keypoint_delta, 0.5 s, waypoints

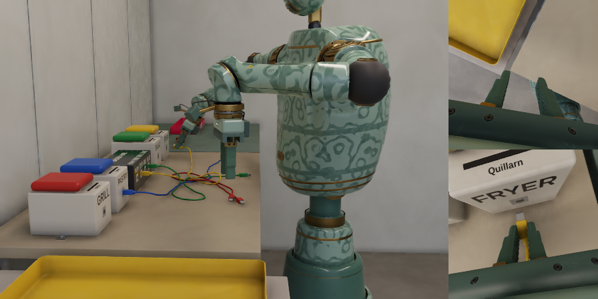R -199 386 2193, -50 86 3, 8 1 100, 15. L 7 259 1133, -1 100 0, -20 0 98, 42. Base. Camera 443, 0 18 98, 100 0 0

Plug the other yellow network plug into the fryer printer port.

R494501504500501514498501485 L500500500 B500500500
